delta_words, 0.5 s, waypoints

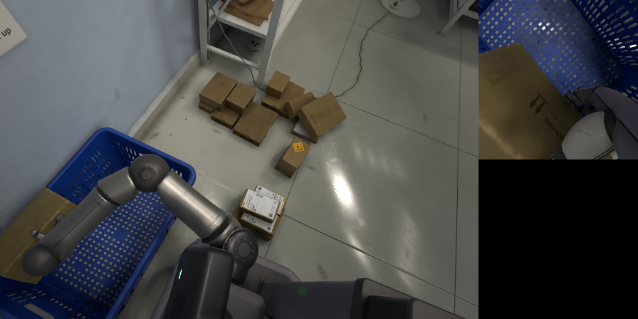R -467 790 112, -79 46 41, 42 89 -19, 81, tips 13 -15 101, 18 94 101, 4 93 104, -10 93 101. Base. Camera 1104, 9 89 45, 100 -10 0

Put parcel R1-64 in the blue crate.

R right 14 down 124 near 7 tipleft 1t496521504i499479505m501484502r500489503 B501500500
